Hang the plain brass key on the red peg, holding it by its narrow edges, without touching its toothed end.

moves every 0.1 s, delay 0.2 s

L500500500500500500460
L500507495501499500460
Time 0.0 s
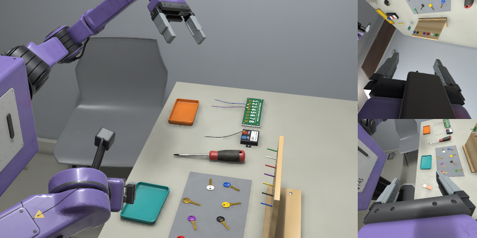C531 R465636427499556583600506496094e399613330 L504613543544552426573527563094e415636591

L500517488503498501460
L500532478505496502480
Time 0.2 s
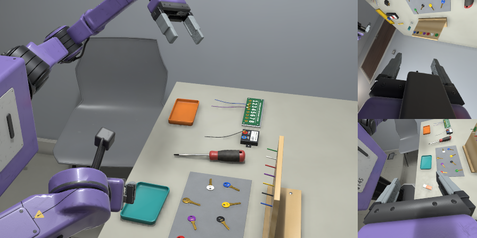C531 R465636427499556583600506496094e399613330 L504613543544552426573527563065e415636591

L499545469507495503500
L499554463509494503500
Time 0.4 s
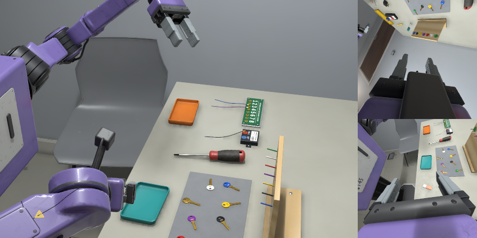C531 R465636427499556583600506496094e399613330 L504615541544553428572526564036e414637591

L499558460510493503500
L499560459510493503500
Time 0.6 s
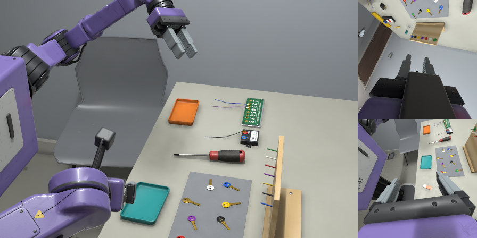C531 R465636427499556583600507496094e399613330 L504623536545557431570525567034e413639591

L499561460510493504500
L499562460510493504500
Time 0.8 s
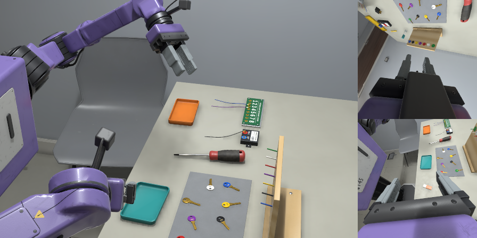C531 R465636427499556583600507496094e399613330 L504632530547561436567522571034e411640591

L499562461510493504500
L500563461510493503500
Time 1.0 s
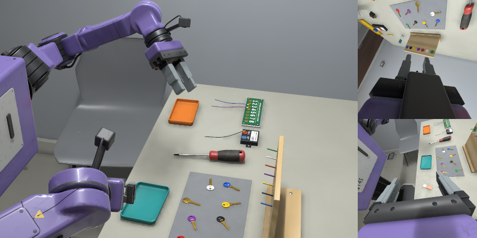C531 R465636427499556583600506496094e399613330 L504643522548566443563519575034e410640591

L500563462510493503500
L501564463510493503500
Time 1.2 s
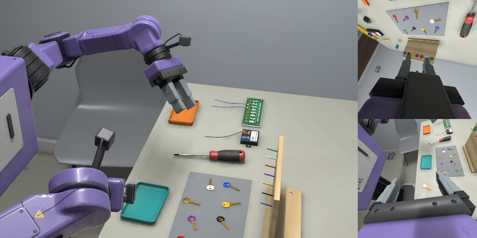C531 R465636427499556583600506496094e399613330 L504653516549570449560516579034e412639591

L501564465510493503500
L502565467510493503500
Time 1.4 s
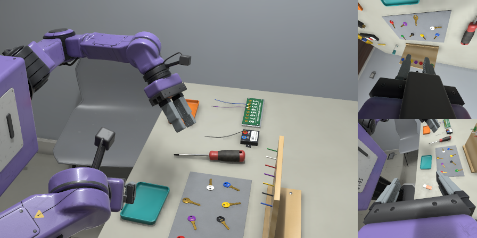C531 R465636427499556583600506496094e399613330 L504661512549573453557513581034e413637591

L503566469510493503500
L504563473509494503500
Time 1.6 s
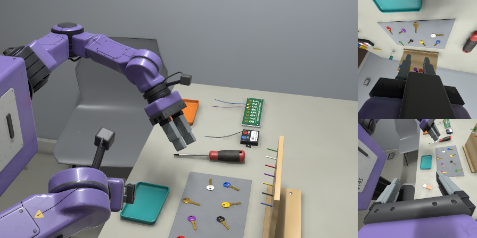C531 R465636427499556583600506496094e399613330 L505671506550576459554510584034e419633591

L505559477508494503500
L506550483507495503500
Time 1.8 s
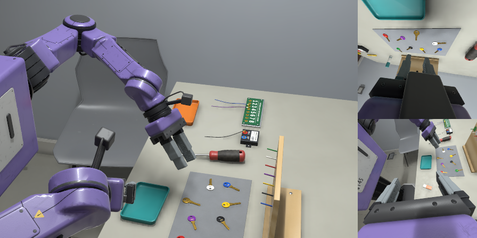C531 R465636427499556583600506496094e399613330 L505681501550579465551506586034e427627590

L506540489506496502500
L505527494
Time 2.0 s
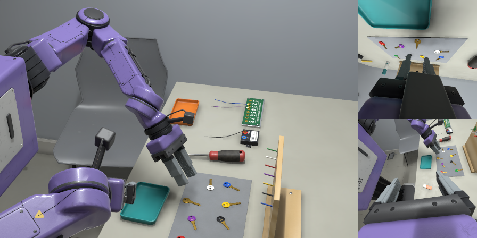C531 R465636426499556583600506496094e399613330 L506690498549581470548504588034e437621586

hold
L501506499
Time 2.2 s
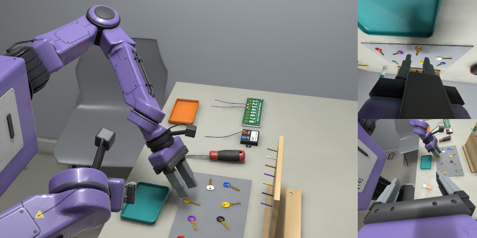C531 R465636426499556583600506496094e399613330 L507697496549583474546501589034e447617580

Le500503501
hold
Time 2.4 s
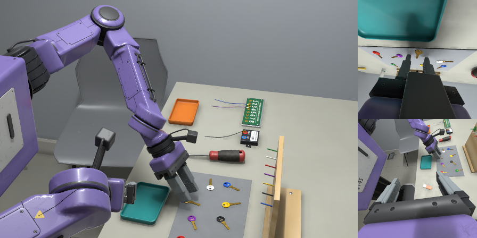C531 R465636426499556583600506496094e399613330 L507698496549583475545500589034e448617579

hold
hold
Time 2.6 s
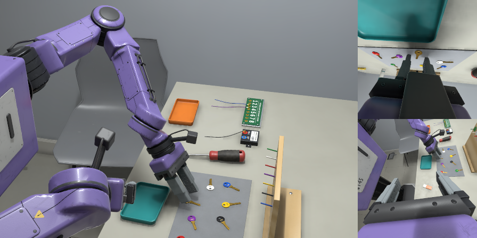C531 R465636427499556583600506496094e399613330 L507698496549583475545500589034e449617579

hold
hold
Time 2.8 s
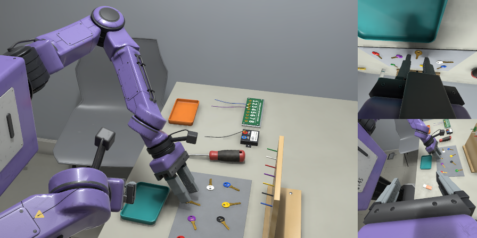C531 R465636427499556583600506496094e399612330 L507698496549583475545500589034e448618579

L500501500
L500504500501499500500
L500506500
L500507500
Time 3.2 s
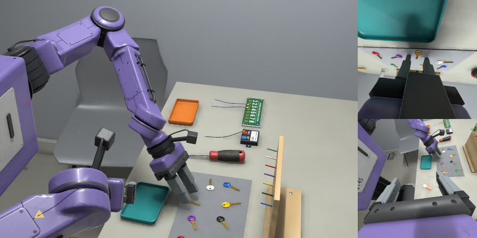C531 R465636427499556583600506496094e399613330 L507699496549583475545500589034e448618579

L500508500
L499508500
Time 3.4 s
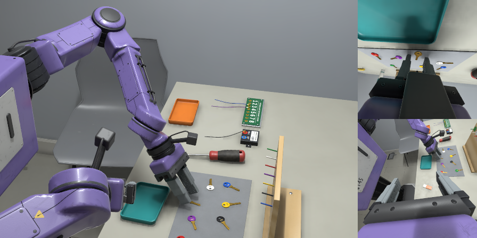C531 R465636427499556583600506496094e399613330 L507700496549583476545500589034e449618579

L499508500
L500500500
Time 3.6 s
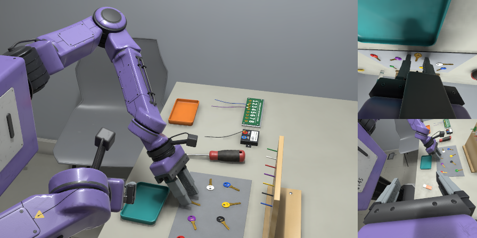C531 R465636426499556583600506496094e399612330 L507701496549584476545500590034e450618578

hold
hold
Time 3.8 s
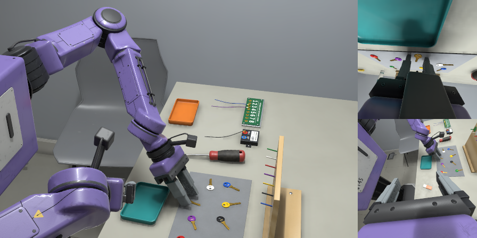C531 R465636427499556583600506496094e399612330 L507701496550583476545499589034e450618578

hold
hold
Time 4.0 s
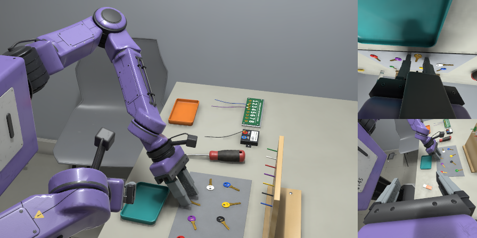C531 R465636426499556583600507496094e399613330 L507701496549583476545500590034e450618578

hold
L500500500500500500466
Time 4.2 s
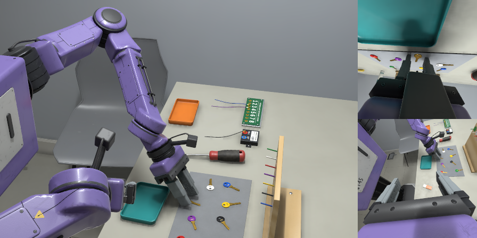C531 R465636427499556583600506496094e399613330 L507701496549583476545500590034e450618578

hold
hold
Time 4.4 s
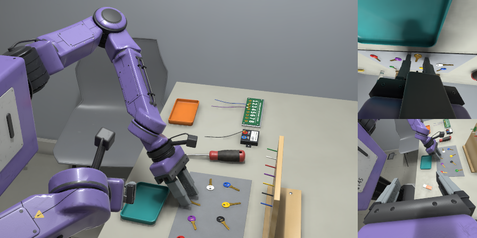C531 R465636427499556583600506496094e399613330 L507701496549584476545500590034e450618578

hold
hold
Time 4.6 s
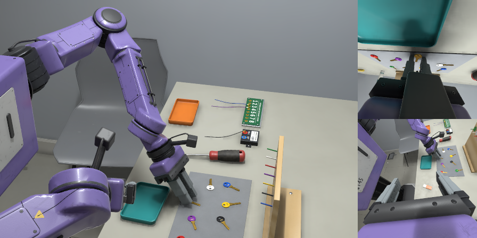C531 R465636426499556583600506496094e399612330 L507701496549583476545500590019e450618578

hold
L501493500502502500500
L502486500504505499500
L504477500511514496500
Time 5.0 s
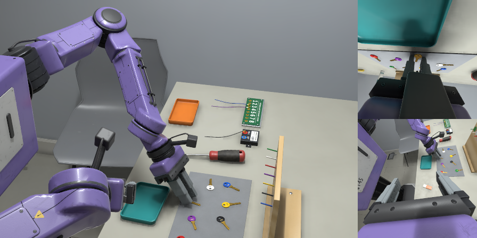C531 R465636426499556583600506496094e399612330 L507701496549583476545500590019e450618578

L507471500518522494500
L511468499525531492500
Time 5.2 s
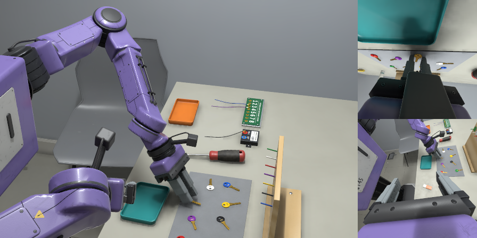C531 R465636427499556583600507496094e399613330 L508699496549584476547497588019e449617578

L516468499529537490500
L520471499532540489500
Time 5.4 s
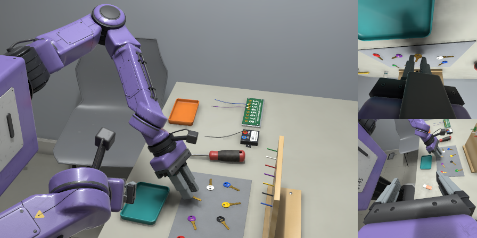C531 R465636427499556583600506496094e399612330 L509694496550584478557487581019e450613577

L523473499533541489500
L525477498534542489500
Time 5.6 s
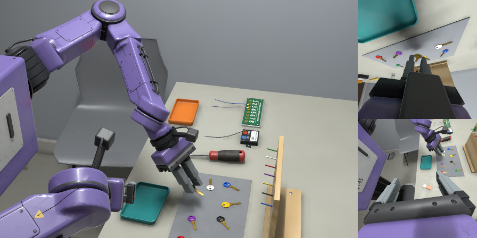C531 R465636427499556583600506496094e399612330 L511689496550585482571472565019e452609575

L526479498534542489500
L527481497534542489500
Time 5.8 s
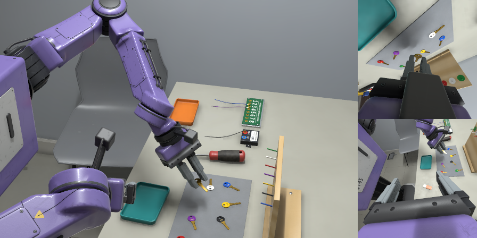C531 R465636427499556583600507496094e399612330 L515685495552584485581458542019e454603572

L528483497534542489500
L529485497534542488500
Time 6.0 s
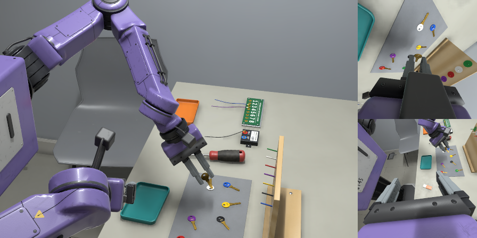C531 R465636427499556583600506496094e399612330 L518683495553584488584450521019e455601570

L529487496534542488500
L529489496533542488500
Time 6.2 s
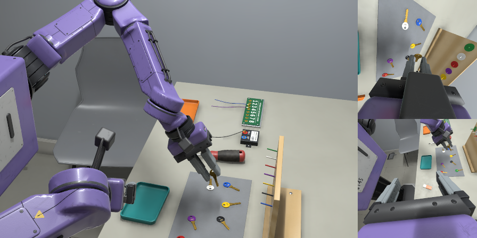C531 R465636427499556583600506496094e399612330 L522680494556582490582444493019e456596565

L528490495533542489500e506482475
L527492496534542489500
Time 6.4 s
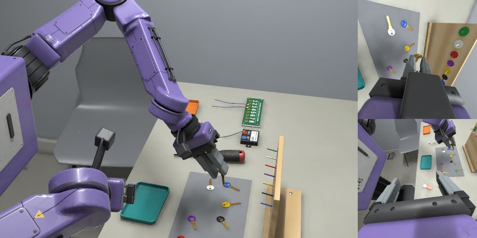C531 R465636427499556583600506496094e399612330 L526678494559580492574442465019e457592561

L526493496534542489500
L524495496534542488500
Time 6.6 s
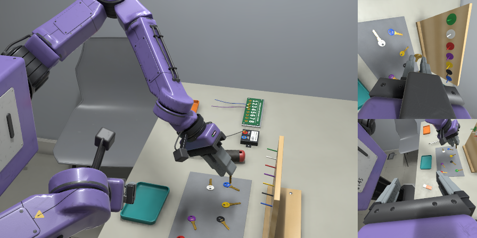C531 R465636426499556583600506496094e399613330 L531677493562578492559447440019e458588557

L522496496533542489500
L518497495530539490500
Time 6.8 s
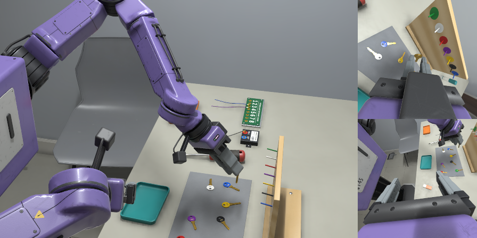C531 R465636427499556583600506496094e399613330 L535676492565575492540457419019e459586553

L515498496527534491500
L511499497521527493500
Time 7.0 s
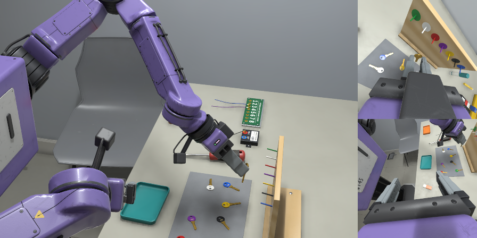C531 R465636426499556583600506496094e399613330 L539675492568573490518470406019e460584549

L507500498516520494500
L504500499
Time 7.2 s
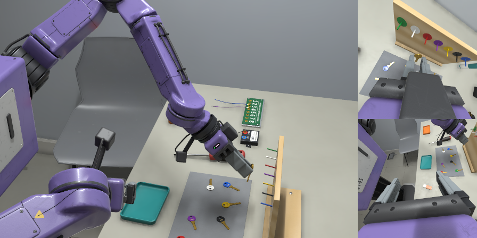C531 R465636426499556583600506496094e399613330 L542675491570571487493488401019e460581544

L502500499505506498500
hold
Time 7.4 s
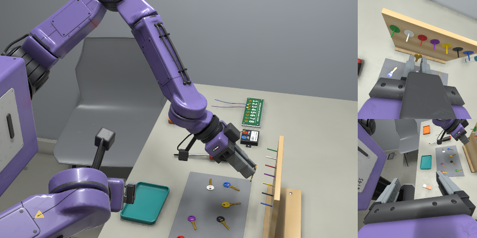C531 R465636426499556583600506496094e399613330 L543675491570570485482497402019e460580543

L500500500
hold
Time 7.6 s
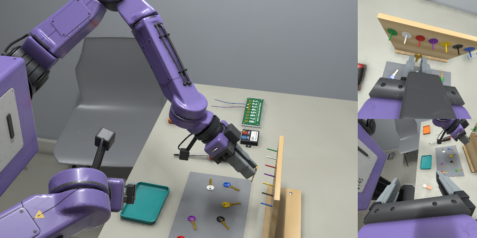C531 R465636427499556583600506496094e399613330 L543675490571569485480499402019e460580543

hold
L502497501
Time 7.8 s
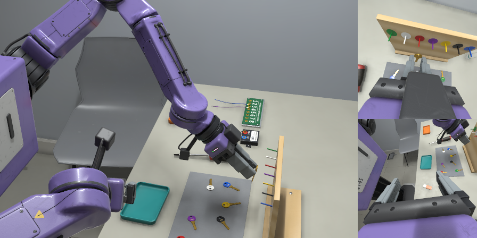C531 R465636426499556583600506496094e399613330 L543675490571569485479500402019e460580543

L504493501
L506492501
L507492501
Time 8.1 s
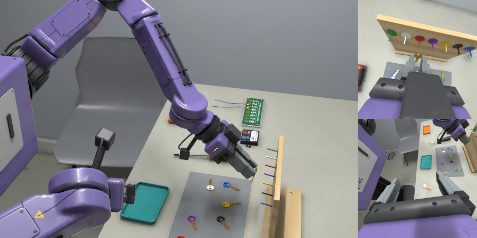C531 R465636427499556583600506496094e399613330 L543674490571569485479500402019e460580543

L507495500
L508498499
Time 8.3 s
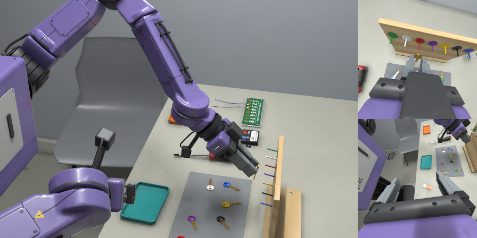C531 R465636427499556583600506496094e399613330 L544673491571569485479500402019e460579542

L509500499
L509501499
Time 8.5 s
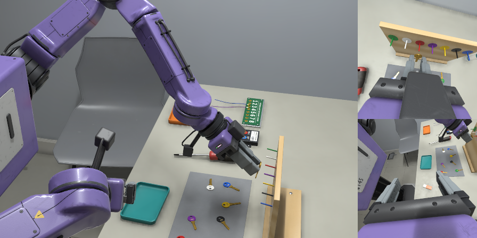C531 R465636426499556583600506496094e399613330 L545672491571569485479500402019e460579541

L510501498
L510501498
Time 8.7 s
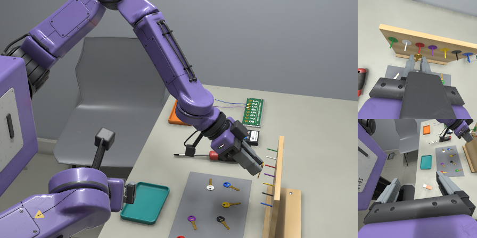C531 R465636426499556583600506496094e399613330 L547672490571569485479500402019e460579540

L510502497
L510502498
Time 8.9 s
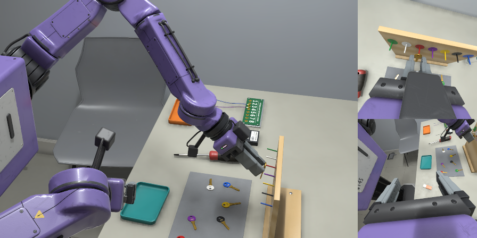C531 R465636427499556583600506496094e399613330 L549673490570569485479500402019e461580539

L509502498
L507502499
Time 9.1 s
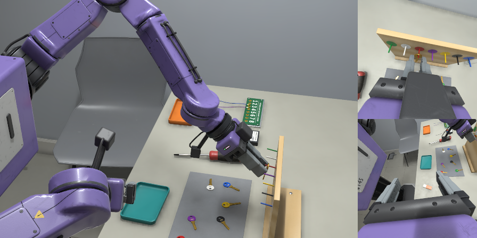C531 R465636426499556583600506496094e399613330 L550673490571569485479500402019e461580538

Le503504501
hold
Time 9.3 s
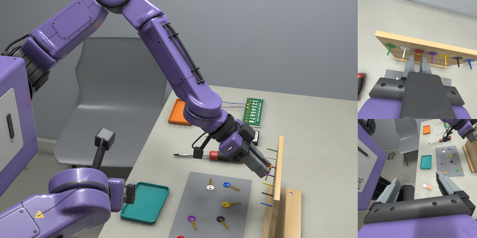C531 R465636426499556583600506496094e399613330 L552673489571569485479500402019e463581537

hold
hold
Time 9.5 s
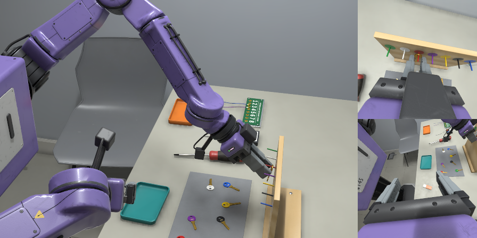C531 R465636426499556583600506496094e399613330 L552673489570569485479500402019e463581537

hold
L500500500500500500517
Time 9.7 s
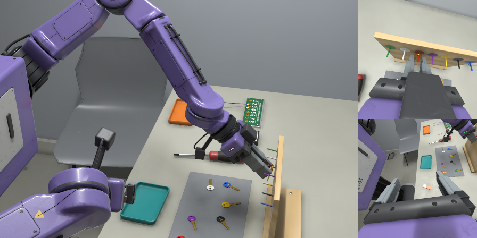C531 R465636427499556583600506496094e399613330 L552673489571569485479500402019e463581538

hold
hold
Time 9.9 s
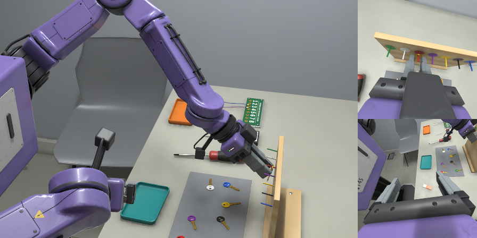C531 R465636427499556583600506496094e399613330 L552673489571569485479500402019e463581538

hold
L499499500
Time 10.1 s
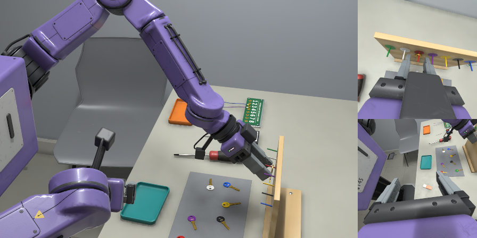C531 R465636426499556583600506496094e399613330 L552673489571569485479500402036e463581538

L493498501
L485497503
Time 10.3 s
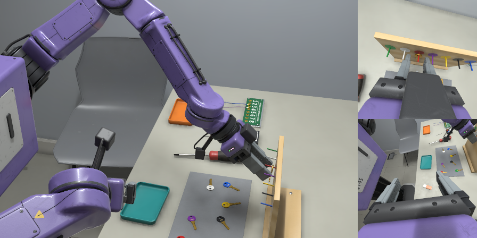C531 R465636427499556583600506496094e399613330 L552673489571569485479500402036e463581538

L470495506
L458492509
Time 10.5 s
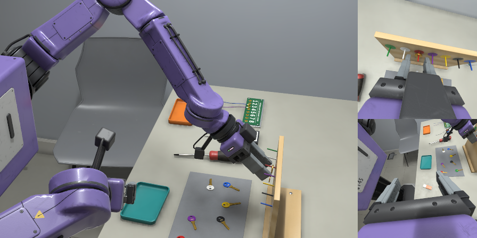C531 R465636426499556583600507496094e399613330 L551673490571569485479500402036e462581539

L448490511
L446490512
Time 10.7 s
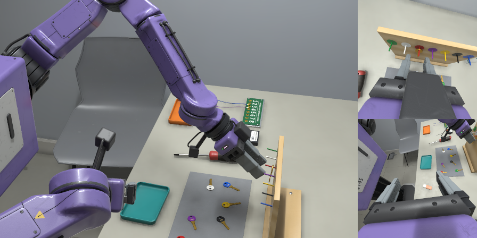C531 R465636426499556583600507496094e399613330 L547672490571569485479500402036e461580540

L452492510e474489526
L462494508
